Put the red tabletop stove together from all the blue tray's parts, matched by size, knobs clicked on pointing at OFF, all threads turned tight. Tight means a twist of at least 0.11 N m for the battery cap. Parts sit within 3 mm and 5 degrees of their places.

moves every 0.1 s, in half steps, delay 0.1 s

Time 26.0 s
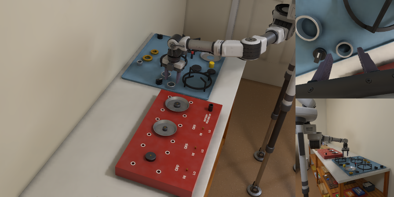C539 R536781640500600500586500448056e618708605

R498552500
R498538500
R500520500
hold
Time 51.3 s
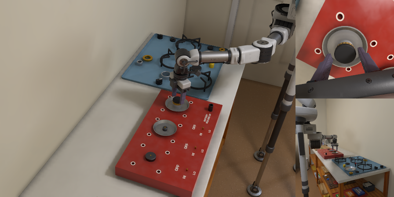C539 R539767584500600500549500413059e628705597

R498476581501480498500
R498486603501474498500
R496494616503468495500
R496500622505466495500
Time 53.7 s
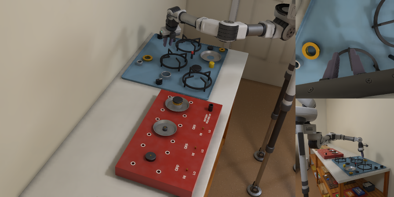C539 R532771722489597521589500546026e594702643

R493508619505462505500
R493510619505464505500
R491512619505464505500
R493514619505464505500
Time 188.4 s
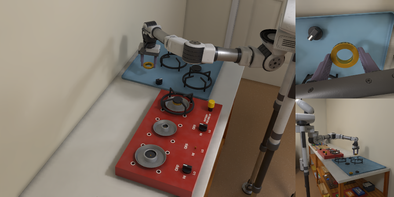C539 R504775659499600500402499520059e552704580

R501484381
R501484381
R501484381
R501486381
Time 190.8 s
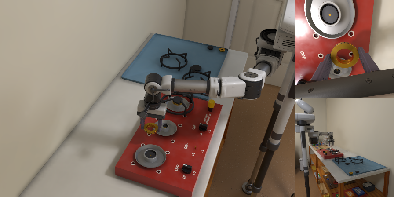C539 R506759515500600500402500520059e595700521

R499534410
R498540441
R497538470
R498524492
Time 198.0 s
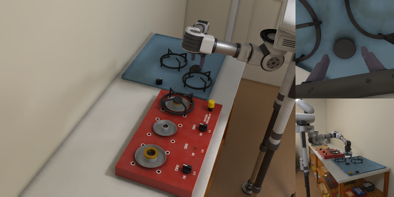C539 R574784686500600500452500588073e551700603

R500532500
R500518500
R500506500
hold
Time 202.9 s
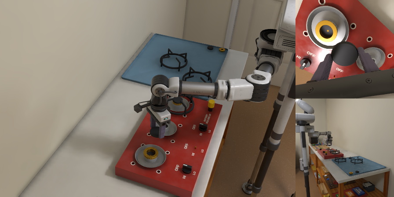C539 R510757508501600500452500588059e598701519

R477544448
R488540474
R494524493
R498508499
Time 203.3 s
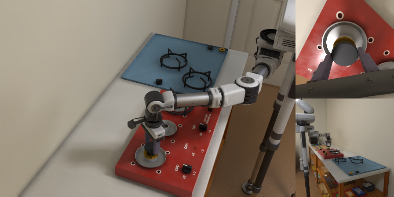C539 R506765499500600500453500588059e593706521

hold
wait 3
R498502500
R498504500
R499506502
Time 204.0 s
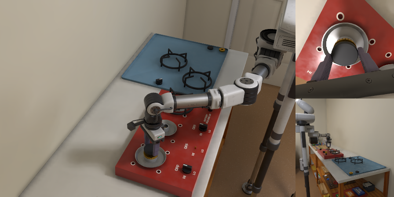C539 R506766499500600500452500588059e593706522

R500504502
R500506502
R500506500
R500508500
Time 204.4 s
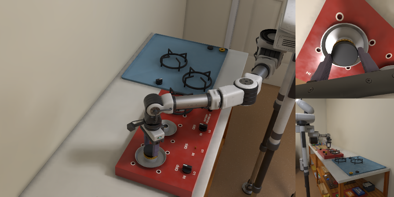C539 R506767499500600500452500588059e593707521

R500506500
R500508500
R500506500
R500504500
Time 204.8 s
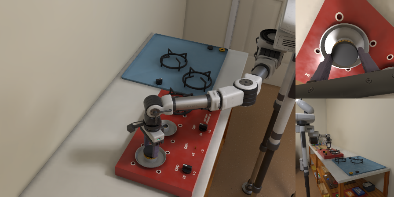C539 R506769499500600500452500588059e593707521

hold
hold
R500502500500500500511
hold
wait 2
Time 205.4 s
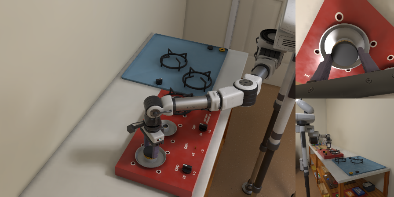C539 R506769499500600500452500588068e593708521

R500500500
hold
R500488500500502500500
R500470502500508500500
R503452514500516500460
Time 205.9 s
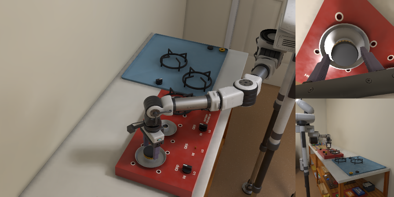C539 R506768499500600500453500588070e593706521

R505444532501526498460
R507448558501538498460
R511458584501550496500
R516474603501558496500
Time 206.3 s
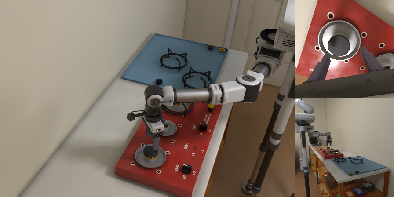C539 R507758507501600500473500596066e596701521

R516486613501562496468e511494495
R517498615501564496500
R517504615501566496500
R516506613499568496500
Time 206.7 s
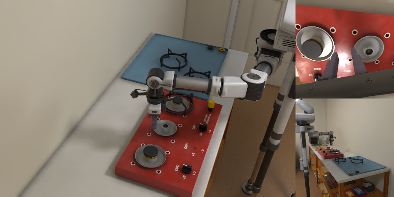C539 R510755529504600499516501599030e597699520

R516510613499570496500
R514512614499572496500
R514512614499572494500
R514512614497572495500
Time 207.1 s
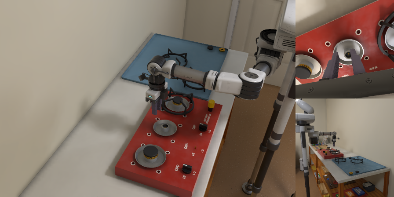C539 R512757552505600495561501580027e593699523

R516512613497574497500
R516512613498574499500
R514510614498574499500
R513510614497574497500
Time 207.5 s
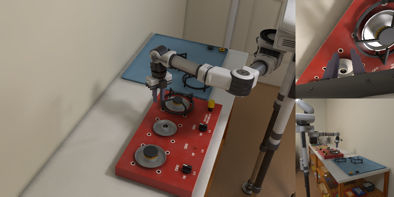C539 R515760575503600491592501539027e585699528

R513512614496574499500
R512512612496574499500
R514512612496572501500e450512549
R513512614496570501500e449508555
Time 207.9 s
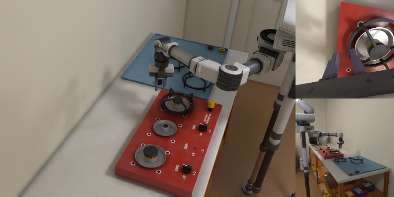C539 R517762598499599487599500489027e575700538

R513512616498570500500e450506559
R511512615496568501500e450506565
R511516615499566502500
R511524615499564502500
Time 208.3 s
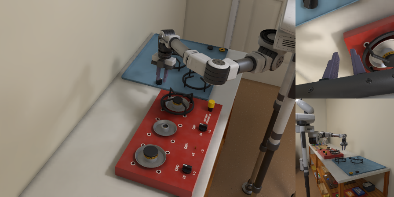C539 R520764621491599487583500444027e564702550

R510530613499562502500
R506538605499558502500
R503548590499552502500
R499550564499540502500
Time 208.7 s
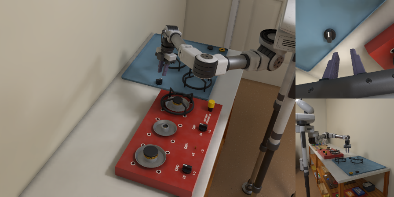C539 R521771643485598490552500415027e557705565

R496546536500528502500
R495532514500518502500
R497516503
hold
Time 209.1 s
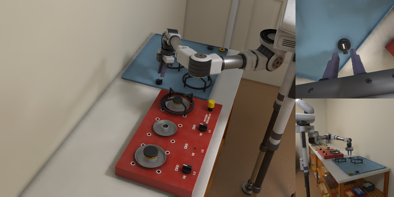C539 R520779649482598493535500406027e555708568

hold
hold
R498522499
R493544497
R491552498
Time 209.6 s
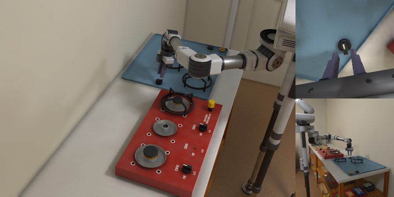C539 R520782649482598493535500406027e555710568

R491538498500498500474
R496520499
hold
hold
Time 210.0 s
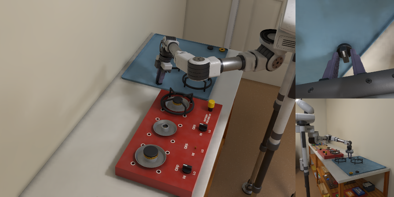C539 R519788649482598493536500407027e555713569

hold
hold
R500496500
R500480500
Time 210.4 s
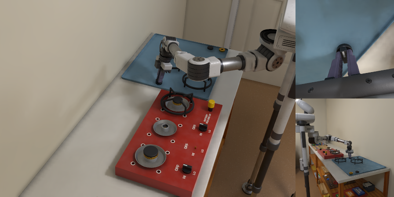C539 R519788649482598493536500407012e555713569

R502458500
R501426498500498500500
R501402496500492500500e506456490
R504394483500478500500
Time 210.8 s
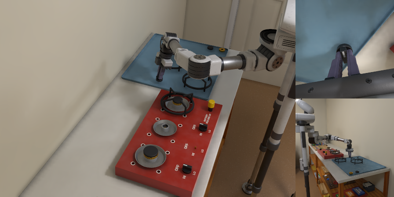C539 R519778649482598493537500407012e555706567

R508400465500466500500
R512414440500460500500
R518430420500456498500
R524452402500452498500
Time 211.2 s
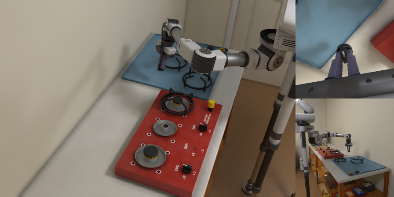C539 R521759640484598489557500418012e560697560

R526466391500450500500
R528482384500448500500
R528490384500446498500
R528498384500446498500
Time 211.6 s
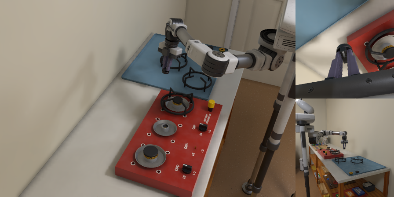C539 R526753619489598485582501443012e571693543

R526502385498444500500
R528504384498444500500e572502430
R528504384500442498500
R528504384500442498500
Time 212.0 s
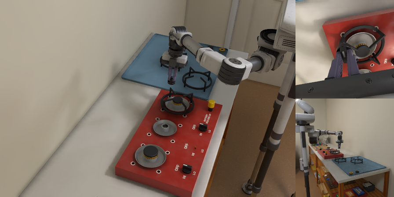C539 R532753596495598481598500478012e586693529

R529504386500442500500
R529504386500442500500
R529504386500442500500
R529504386500444500500
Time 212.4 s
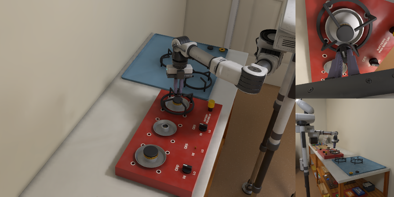C539 R538754573503598482598500519012e602693519

R529504386498444500500
R529504386498444499500
R527506387500446498500
R527510389500448500500
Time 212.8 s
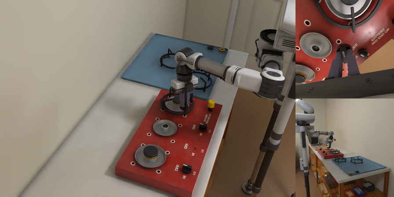C539 R544755550511598484583500555012e617693513

R527512389500448500500
R527518389498450500500
R526526391498452500500
R523538404498458500500e537528489
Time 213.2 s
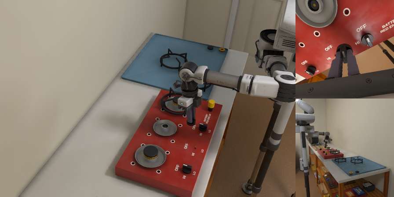C539 R550758527515598489559500581012e629695511

R519546422500464500500
R511548450500474500500
R506540474500482500500
R502524491
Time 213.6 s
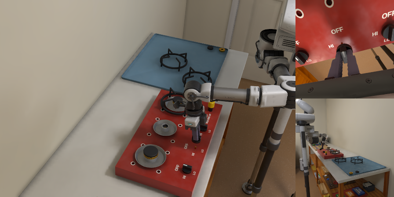C539 R554767514518598493539500592012e632701509

hold
hold
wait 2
R498500500500498500500
R498504500
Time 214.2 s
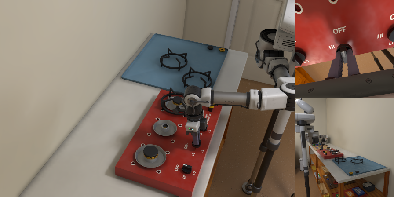C539 R554769513518598493537500593012e633702509

R498508500
R500512502
R500512502
R500512500
